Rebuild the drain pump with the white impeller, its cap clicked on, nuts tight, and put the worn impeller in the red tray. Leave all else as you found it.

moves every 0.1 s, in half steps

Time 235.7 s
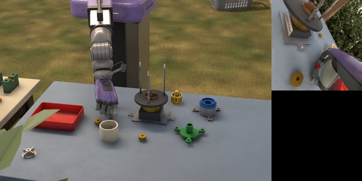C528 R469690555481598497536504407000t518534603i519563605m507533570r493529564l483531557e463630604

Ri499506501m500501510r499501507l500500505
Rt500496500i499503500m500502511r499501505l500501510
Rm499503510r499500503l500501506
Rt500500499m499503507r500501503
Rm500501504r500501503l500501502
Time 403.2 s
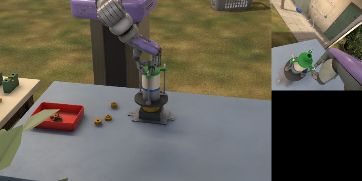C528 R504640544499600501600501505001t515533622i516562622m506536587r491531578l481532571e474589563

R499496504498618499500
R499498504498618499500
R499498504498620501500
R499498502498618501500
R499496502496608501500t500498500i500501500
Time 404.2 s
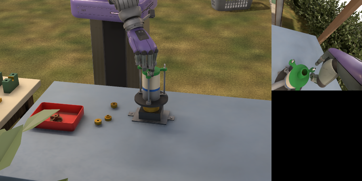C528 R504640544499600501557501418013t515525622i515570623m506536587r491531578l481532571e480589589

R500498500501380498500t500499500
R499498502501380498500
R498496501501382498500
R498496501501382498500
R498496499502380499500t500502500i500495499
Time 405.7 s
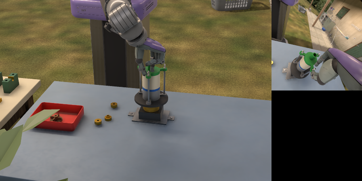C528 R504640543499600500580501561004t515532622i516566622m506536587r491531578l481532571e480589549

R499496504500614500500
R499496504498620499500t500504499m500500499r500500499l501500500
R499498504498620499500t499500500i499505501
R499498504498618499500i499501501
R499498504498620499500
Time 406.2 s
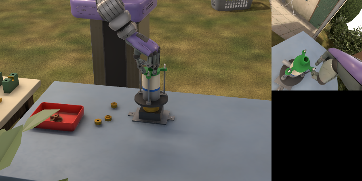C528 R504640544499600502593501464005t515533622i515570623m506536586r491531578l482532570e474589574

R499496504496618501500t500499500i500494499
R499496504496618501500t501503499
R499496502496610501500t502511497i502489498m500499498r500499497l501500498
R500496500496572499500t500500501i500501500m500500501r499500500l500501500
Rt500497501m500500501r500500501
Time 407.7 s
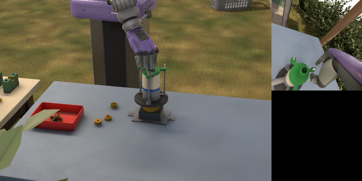C528 R504640544499600501565501424014t515524622i515571623m506536587r491531578l482533570e479589587

R498496499501380498500
R498496499501380498500
R500496500501380498500
R498498501502382499500
R499498502502382499500t500503500i501493499
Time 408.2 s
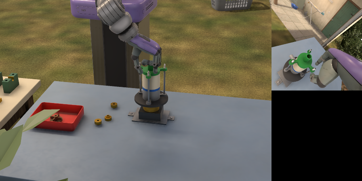C528 R504640544499600499598501518014t515524622i515571623m506536587r491531578l482533570e474589561

R499498502502380499500t500505500i501492499
R499496502502402499500
R499496502502444501500t500504500i500499500
Rt500504500
R498498501
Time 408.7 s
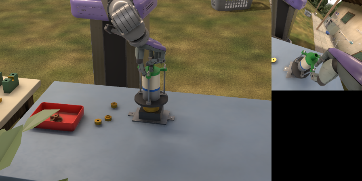C528 R504640544500600499566500575005t515530622i515564622m506536587r491531578l482533570e484589546

R498498501502506501500i500499500
R499498502500514500500i500501500
R499498502500540500500t501508498i501494499m500499498r500500498l501499499
R499498504500576500500t500501500i500499500m500501500r500500499l501500501
R497498503500604500500t500504499i500497499m500500499l501500500
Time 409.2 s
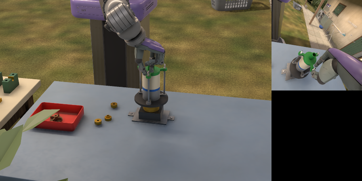C528 R504640544499600500584501554000t516536621i516561622m506536586r491531578l482532570e479589550

R499496504498618499500t499497501i500502500m500501501l500500501
R499496504498618499500t499497501
R499496504498618499500
R499498502498618499500
R499498502498620499500
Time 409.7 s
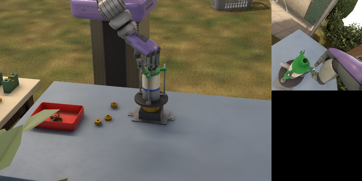C528 R504640544499600502589501455002t515533622i516563622m506537587r491531578l482532570e474589577

R499498504498618501500
R499496504498618501500
R499496502496590501500t500493500i499507501
R500496500494540500500t500492500i499508501
R499498502498480501500
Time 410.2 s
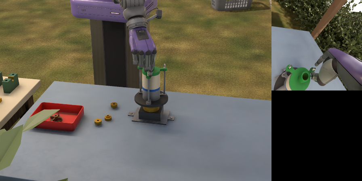C528 R504640544500600501528500404010t515528622i515568623m506537587r491531578l482532570e486589593

R497498503500426500500
R498498501500394500500
R498498499498384499500
R500498500501380498500
R500496500501380498500
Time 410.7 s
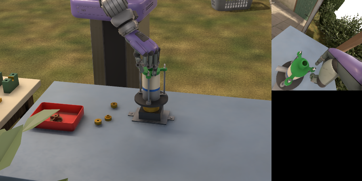C528 R504640544499600500590501456014t515525622i515571623m506537587r491531578l482532570e474589578

R498496499501378498500
R498496501502380499500
R498496501502380499500t500505500i500496500
R499498502502382499500t500506500i500494500
R499496502502404499500t500506500
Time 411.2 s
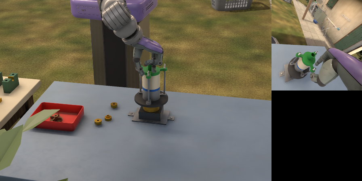C528 R504640544500600499583501556009t515528622i515568623m506537587r491531578l482532570e479589551

R499496502502444501500t500501500i500499500
R499496502502478501500t501506498i501493499m500499499r500500499l501500500
R499498504502496501500t500501500i500498500m500499500r499500500l501501501
R499498502500506500500t500504499i500495499r500500499l501500500
R499498502500514500500t500499501i500501500r500500501l500500501
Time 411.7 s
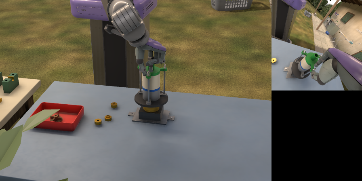C528 R504640544500600500567500574001t515533622i516562622m506536587r491531578l482532570e484589546

R498498501500538500500r501500500
R497498503500576500500r500500499
R497498503500606500500r500500499
R499496504498618499500
R499496504498620499500
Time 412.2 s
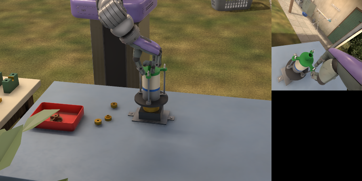C528 R504640544499600501599501515003t515532622i516563622m506536587r492531578l482532571e474589560

R499496504498618499500
R499498502498618499500
R499498502498618499500
R499498504498618501500
R499496504498618501500
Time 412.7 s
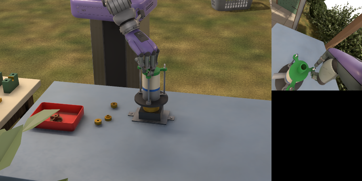C528 R504640544500600502563502422003t515532622i516563622m506536587r492531578l482532571e479589587

R499494502496594501500
R502494501494550500500
R499496502496516501500
hold
hold
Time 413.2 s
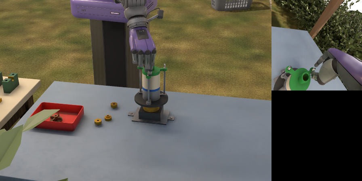C528 R504640544500600500525500403003t515532622i516563622m506536587r492531578l482532571e486589594

R499500502500492500500t500496500i499505501
R499500502500480500500t500492500i499508501
R498498501502444501500t500493500
R498498501502408501500
R498498499500386500500
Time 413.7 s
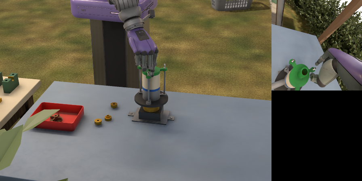C528 R504640544499600501558502418013t515525622i515570623m506536587r492531578l482532571e480589589

R500498500499382498500
R500496500501380498500
R498496501501382498500
R498496501502380499500
R498498501502380499500t500503500i501495500
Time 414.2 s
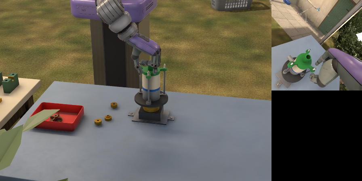C528 R504640544499600499600501508014t515525622i515570623m506536587r492531578l482532571e474589564

R500498500502380499500t500507500i501492499
R499496502502388499500
R499496502502424501500t500505500
R499496502502464501500t500504499i500498500m500500499l501500499
Rt500501500i499505501m500501500l501501500
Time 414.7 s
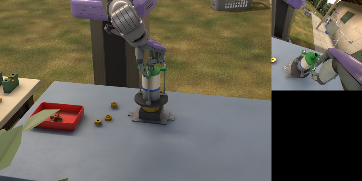C528 R505640544500600499567501574003t515531622i516563622m506536587r492531578l482532571e484589546

R498498501502502501500i500502500
R499498502501510502500t500504499i500498500
R499498502500522500500t501513496i502488498m500498497r500499496l501500498
R499498504500558500500t500499500i500501500m500499500r499500500l500500501
R497498503500594500500t500498500i500501500l500500501
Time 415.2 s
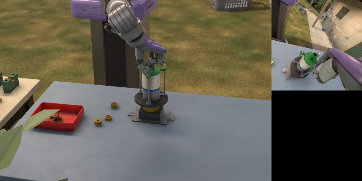C528 R504640543500600500579500561000t516539620i517558622m506535585r491531577l482532569e480590549

R499496504500614500500t499493502i499505501m500501502r500500501
R499496504498618499500
R499498504498620499500i500501500
R499498504498618499500
R499498504498620499500
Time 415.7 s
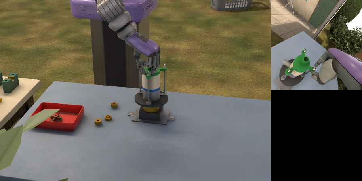C528 R504640544499600502593501464003t515532622i516563622m506536587r491531578l482532570e473590574

R497496503498618501500
R499496504498620501500
R499496502496610501500t500495500i499504501
R502496501496566501500t500492500i499508501
R500496500496512501500
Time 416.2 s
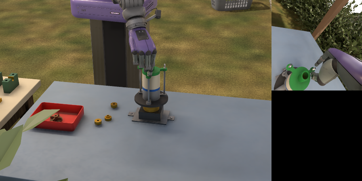C528 R504640544500600501529501404008t515528622i515567623m506536587r491531578l482532570e485589593

R498498501499452502500
R497500503500408500500i500501500
R498498501501386498500
R500496500499380498500
R500496500501380498500
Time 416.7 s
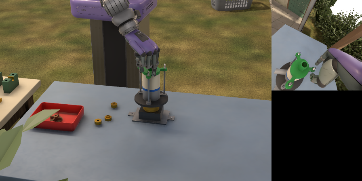C528 R504640544499600500585501448014t515524622i515570623m506536587r491531578l482532570e475589580

R500498500501380498500
R498498501501382498500
R498498501501380498500t500502500i500497500
R499496502502380501500t500506500i500494500
R499496502502388501500
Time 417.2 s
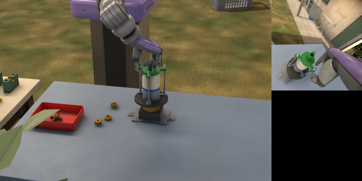C528 R504640544500600499588501548011t515526622i515568623m506536587r491531578l482532570e478589553

R499496502502424501500t500505500i500495500
R499498502502462501500t500502499m500500499
R498498501502490501500t501508497i501491498m500499497r500499498l501500499
R498498501502502501500t500502500i500499500m500500499r499500500l501500500
R499498502502510501500t501506499i501494499m500499499r500500499l501500500
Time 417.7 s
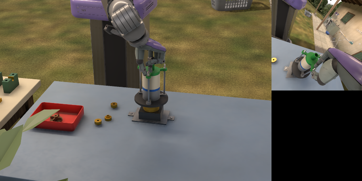C528 R504640544500600500567500574000t515535620i516559622m506536585r491531578l482532570e484590545

R499498502500522500500t499497502i499504501m500500501r500500501l500500501
R499496504500558500500t500498501m500500501
R497496503500594500500
R497498503500614500500t500499500
R499498504498618499500r500500499
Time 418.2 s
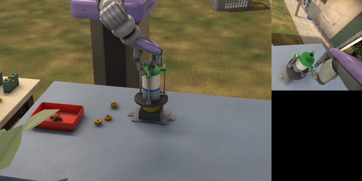C528 R504640544499600501597501525002t515533622i516563622m506536586r491531579l482532570e475590558

R499498504498618499500
R499496504498618499500
R499496504498618499500
R499496504498618501500
R499498502498618501500
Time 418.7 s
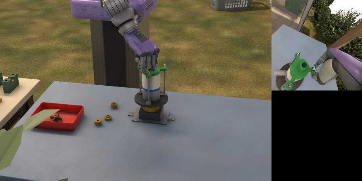C528 R504640544500600502577501437002t515533622i516563622m506536586r491531578l482532570e477589585

R499496502496610501500
R499496502496572501500
hold
R500498500498506501500
hold
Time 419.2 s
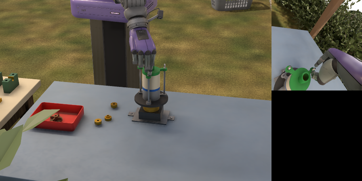C528 R504640544500600500525500403002t515533622i516563622m506536586r491531578l482532570e486590594

hold
hold
R497498503500494500500t500496500i500503500
R497498503500482500500t500493500i500507500
R498498501502444501500t500492500i500507500
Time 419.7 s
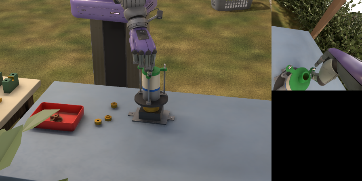C528 R504640544500600500530500405006t515529622i516566622m506536586r491531578l482532570e486590594

R498498501502408501500t500495500
R498498499501386498500
R500498500499380498500
R500496500501380498500
R499496502501382498500
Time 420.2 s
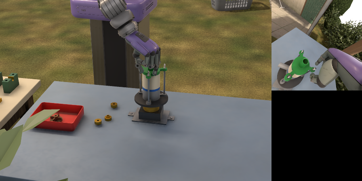C528 R504640544498600500594501467014t515525622i516570622m506536586r491531578l482532570e474589575

R498496501502382499500
R498498501502382499500t500502500i499503500
R500498500502380499500t500505500i499500500
R499498502502388499500i500496500
R498496501502422501500t500505500i501492500
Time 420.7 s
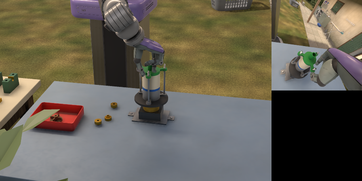C528 R504640544500600499577501564010t515528622i515570622m506536586r491531578l482532570e481590549

R499496502502464501500t500504500
Rt500503499i500502500
R499498502502502501500t501511497i501495499m500499497r500499497l501500498
R499498502501512502500t500501500i500501500m500500501r500500499l501501500
R498498501500524500500i499500500m500500501r500501500
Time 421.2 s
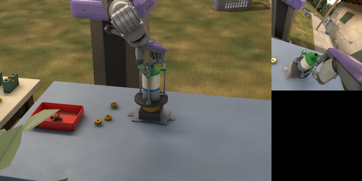C528 R504640544500600500567500574000t516536620i516564622m506536585r491531577l482532569e484590546

R497498503500558500500r500501501
R497498503500594500500l500500501
R499498504500612500500
R499496504498618499500
R499496504498618499500
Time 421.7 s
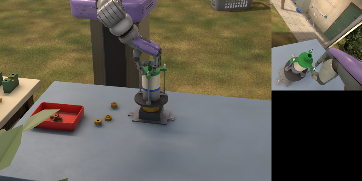C528 R504640544499600501600501505003t515533622i515566622m506536587r491532578l482532570e474590563

R499498504498618499500
R499498504498620499500t500503499i500502500
R499498504498620501500t501510497i501493499m500499497r500499497l501500498
R499496504498618501500t500499500i500501500m500501500r500499500l501500500
R499496502496610501500t500490501i500504500
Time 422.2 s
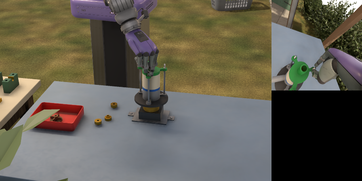C528 R504640544500600502563502422000t516538620i516563622m506535586r492531577l482532569e480590589

R500496500496566501500t499486502i499508501r500500501
R500496500496512501500
R499498502499452502500
R499498504500408500500
R498498501501386498500
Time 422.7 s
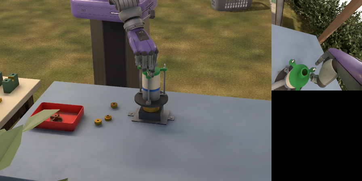C528 R504640544499600501549501413014t515525622i515571623m506537587r492531578l482532570e480590589

R498498499499382498500
R500498500501380498500
R500496500501380498500
R498496499501380498500
R498496501501382498500t500503500i500497500
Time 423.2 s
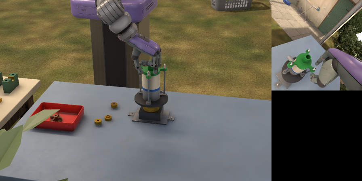C528 R504640544499600499600501508014t515525622i515571623m506537587r492531578l482532570e474590563

R499498502502380501500t500506500i500494500
R499498502502388501500
R499496502502424501500t501505500i501495499
R499496502502462501500t501503499i501496499m500499500r500500499
R497498503502490501500t501509497i501491498m500498497r500499497l500500498
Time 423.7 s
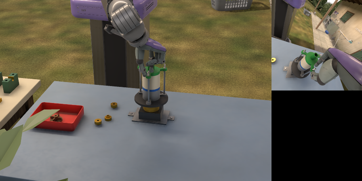C528 R504640544500600499567501575004t515531622i516563622m506537587r492531578l482532570e484589546

R498498501502502501500t500501500i500502500m500499500r500500499l500500501
R499498502500510500500m500500501
R499498502500522500500i499506501r500500501
R499498504500558500500i499503501
R497498503500594500500i500502501
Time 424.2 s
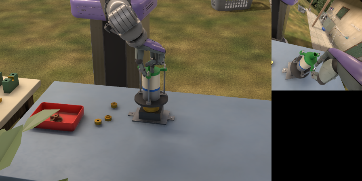C528 R505640544500600500575500566003t515533622i516565622m506536587r492531578l482532570e480590549

R497496503500612500500i500500501
R499496504500618500500i501497499
R499496504498618499500t501508498i501493499m500500498r500500498l501500499
R499498504498618499500t500500501i499500500m500501500r500500499l500501500
R499498504498618499500t499499500i499502500
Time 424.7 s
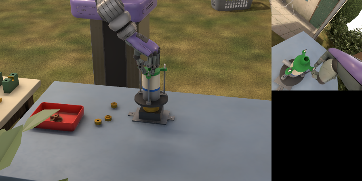C528 R504640544499600502594501465000t516536621i516562622m506536586r492531578l482532570e473590574

R499498502498620501500t500499500i500501500m500500501
R499496502498618501500t500498500
R499496502496610501500i500499500
R499496502496572501500
R499496502496530501500
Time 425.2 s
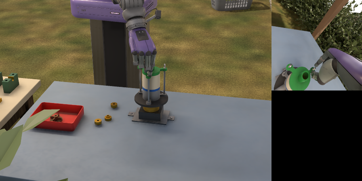C528 R504640544501600501528501404002t515533622i516563622m506536587r492531578l481532570e486590593

hold
hold
hold
R499498502500494500500t500494500i500505501
R499498502500482500500t500492500i500508501
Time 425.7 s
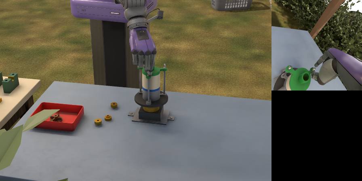C528 R504640544500600500527500404004t515531622i516564622m506536587r492531578l481532570e486590594

R498498501500446500500
R498500501500408500500
R498498501500386500500i499501500
R500498500501380498500
R500496500501380498500
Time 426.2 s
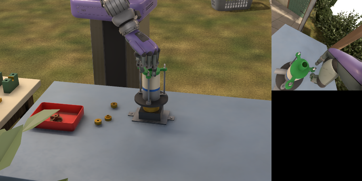C528 R504640544499600500585501448014t515525622i515571623m506536587r492531578l481533570e475590580

R498496499501380498500
R498496501502380499500
R498498501502380499500t500502500i501495499
R499498502502382499500t500505500i501492499
R499498502502390501500i501494499
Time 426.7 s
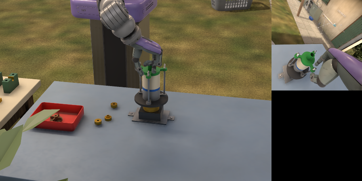C528 R504640544500600499588501548010t515526622i515566622m506536587r492531578l481533570e478590553

R499496502502422501500t500504500i500499500
R499496502502462501500t500504500
hold
R498498501502502501500
R499498502502512501500i500499500
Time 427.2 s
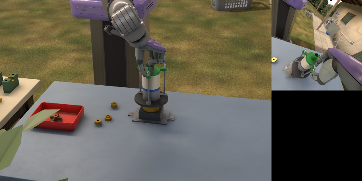C528 R504640544500600500566500575004t515532622i516565622m506536587r492531578l481533570e484590545

R499498502500524500500
R499498504499558502500
R497498503499594502500i500498500
R497496503498612499500t500505499i500498500m500500499l501500500
R499496504498616499500t499500500i500501500m499500500
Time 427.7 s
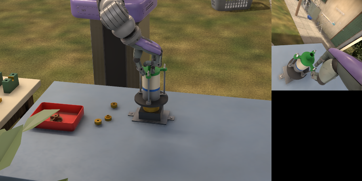C528 R504640544499600501597501526002t515533622i516563622m506536587r492531578l482533570e475590558

R499496504498618499500t500501500i500499500m499500500
R499498504498620499500t500498501m500501500l500500501
R499498504498620499500t500499500i500499500m501500500
R499498502498618499500t500499500
R499498502496620501500
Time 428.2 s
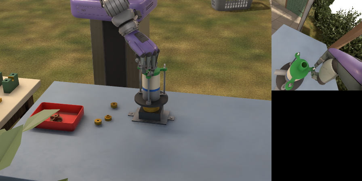C528 R504640544500600502571502429002t515533622i516563622m507536587r492531578l481532570e477590584

R499496502496610501500t500498500i500502500
R501494502496566501500t500495500i499505500
R499496502496512501500t500492500i499508501
R498498501499452502500
R498500501500408500500
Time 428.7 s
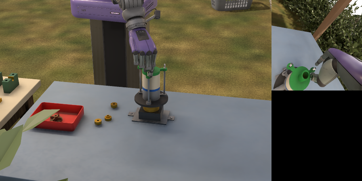C528 R504640544499600501541501409012t515526622i515570623m507536587r492531578l481532571e483590592

R498498499501386498500
R498498499499380498500
R499496502501380498500
R499496502501380498500
R498496501501382498500
